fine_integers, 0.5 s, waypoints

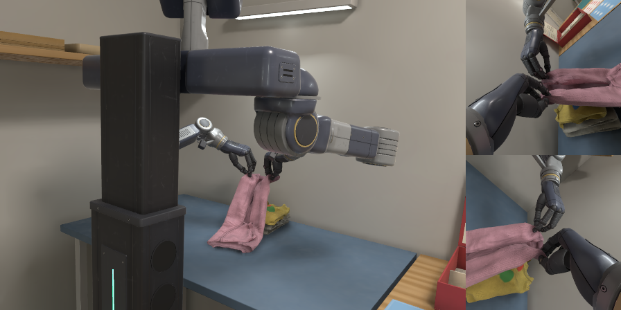R 579 130 192, 31 26 -92, 24 91 34, 0, tips 15 45 121, 18 60 125, 4 58 125, -13 52 122, -28 54 110. L 572 236 192, 31 -25 -92, -28 90 -34, 0, tips 19 -49 120, 28 -59 126, 3 -53 124, -12 -50 122, -28 -52 109. Base. Camera -599 -612 484, 78 61 -16, 62 -78 4
57887,12993,19179,4282,28047,4491,0,1511,4529,12101,1848,6007,12544,439,5836,12529,-1273,5230,12186,-2807,5429,10952,57188,23559,19187,-4797,27941,-4383,0,1881,-4869,12046,2828,-5884,12604,308,-5332,12382,-1236,-5047,12196,-2768,-5213,10940,0,0,0

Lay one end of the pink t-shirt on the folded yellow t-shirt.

62656,12603,13870,4708,29204,4635,0,1914,6980,10783,1968,3964,11718,494,4880,12054,-1272,5259,12183,-2800,5425,10953,61910,23532,13899,-5222,29077,-4546,0,1943,-7201,10688,1997,-3771,11686,448,-4677,12028,-1236,-5040,12196,-2754,-5297,10940,-10,-1,-1
